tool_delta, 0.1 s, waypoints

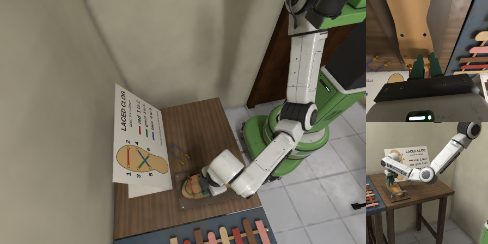R 34 720 140, -23 97 -9, 36 0 -93, 19. Base. Camera 790, -6 85 53, 100 7 0

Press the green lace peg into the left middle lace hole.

R503497512501499500499 B499500500
